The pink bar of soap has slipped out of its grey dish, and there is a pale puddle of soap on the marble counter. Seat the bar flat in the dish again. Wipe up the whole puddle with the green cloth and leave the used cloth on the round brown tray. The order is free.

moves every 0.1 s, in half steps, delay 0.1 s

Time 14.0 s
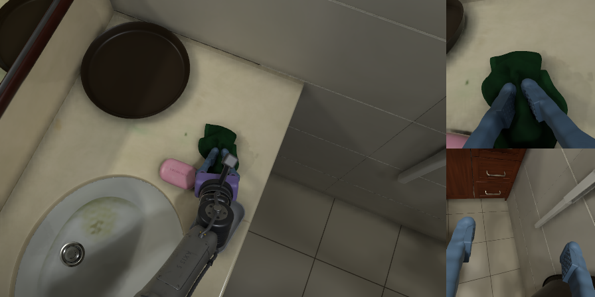C573 R654699243453566559571488570100e730715177 L504730318507559581600501491005e470651216

L515510501
L513512511
L502510516
L491506514
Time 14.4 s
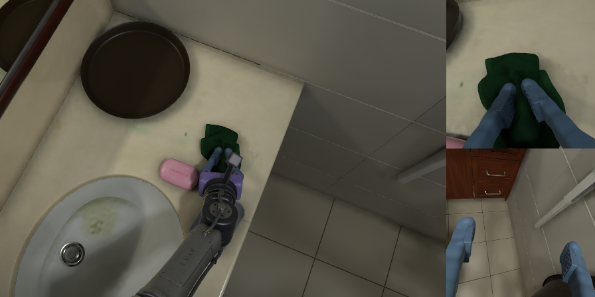C573 R654699243453566559571488570100e730715177 L506731319507559580600501491005e470652217

L485508506
L486508493
L498506480
L512506471
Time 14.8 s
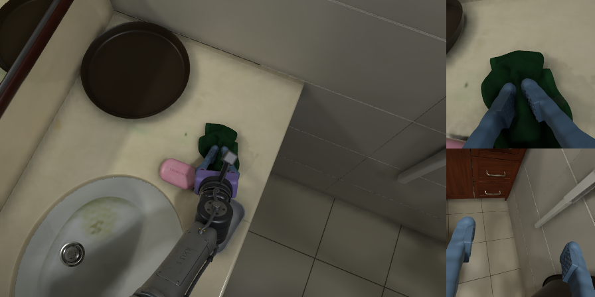C573 R654699243453566559571488570100e730715177 L504730319507559580600500491005e470652217

L528506469
L541506474
L550508485e498518509
L552508496e498528517
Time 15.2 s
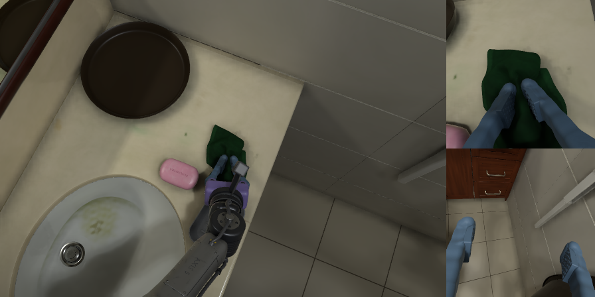C573 R654699243453566559571488570100e730715177 L510731314506559580600501491005e470651215

L548506512
L538506524
L512506534
L486506538
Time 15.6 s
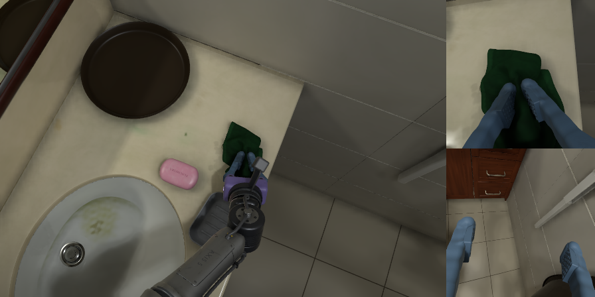C573 R654699243453566559571488570100e730715178 L519731317507559580600500491005e470657220

L470506531
L464506521
L474504510
L488504503
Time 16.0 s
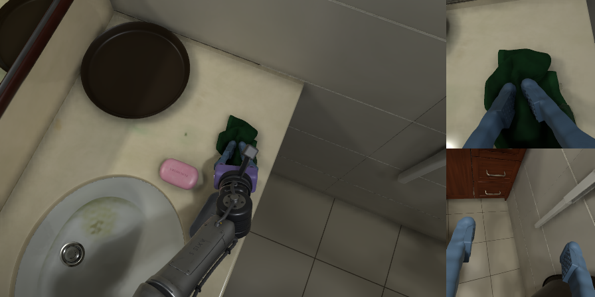C573 R654699243453566559571488570100e730715177 L513731323507559580600500491005e470659221

hold
hold
hold
hold
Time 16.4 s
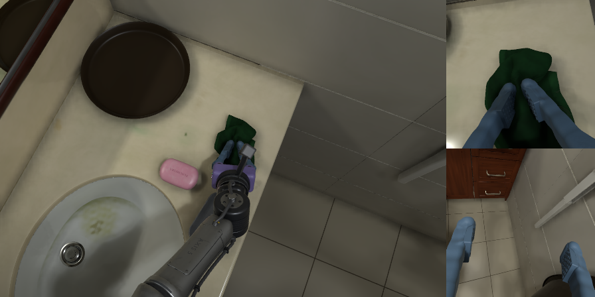C573 R654699243453566559571488570100e730715177 L513731323507559580600500491005e470658221

hold
hold
hold
hold
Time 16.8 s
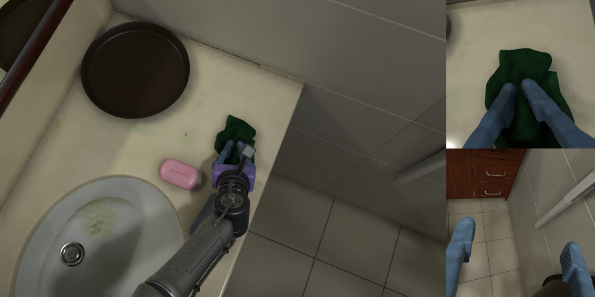C573 R654699243453566559571488570100e730715177 L513731323507559580600500491005e470658221

L498478500
L498448500
L500420500
L496404501e515428476
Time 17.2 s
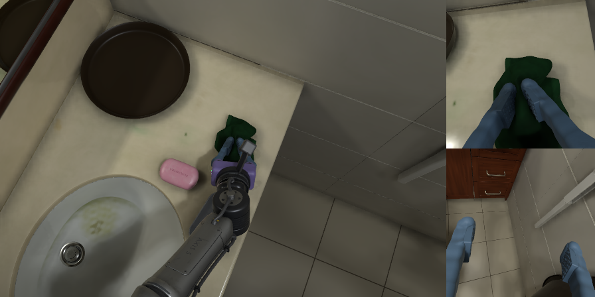C573 R654699244453566558571488570100e730715178 L512723323507560580600500491005e470654220

L480406513500498500500e522424481
L465422526502496500500e529428491
L458452532502496500500e525452502
L460480532502494500500
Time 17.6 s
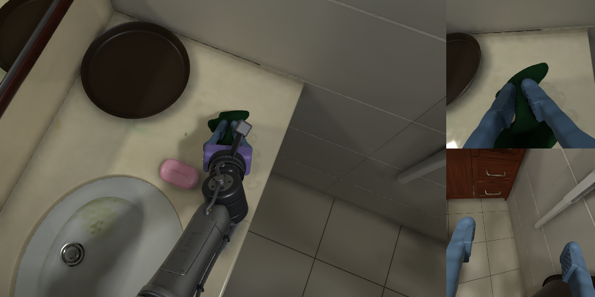C573 R654699243453566559571488570100e730715177 L507705327505559581600500493005e475638216

L473494518
L491498506
hold
hold
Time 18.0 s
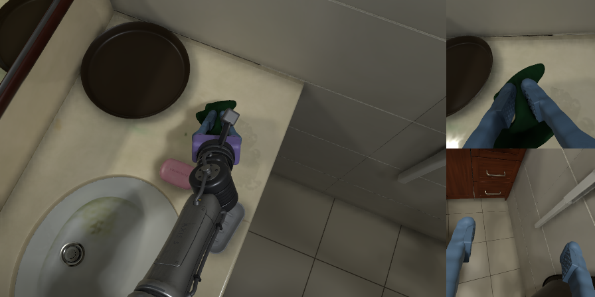C573 R654699243453566559571488570100e730715177 L503703330504559581600500495005e477635217

hold
hold
hold
hold
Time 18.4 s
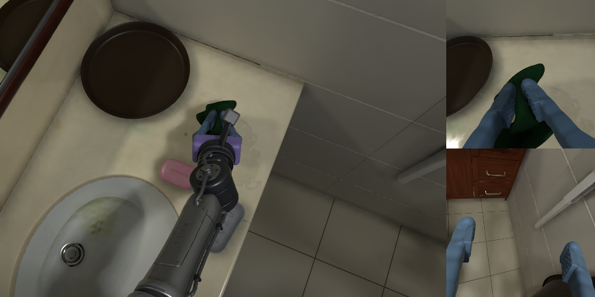C573 R654699243453566559571488570100e730715177 L503703330504559581600500495005e477635217

hold
hold
hold
hold
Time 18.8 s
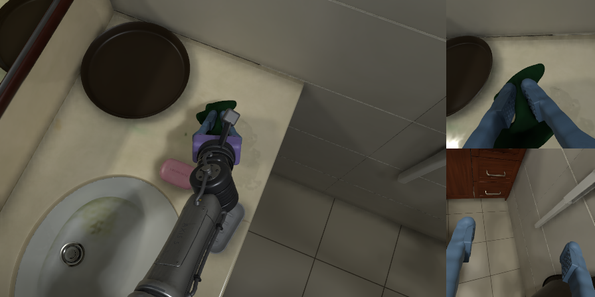C573 R654699243453566558571488570100e730715177 L503703330504559581600500495005e477635217

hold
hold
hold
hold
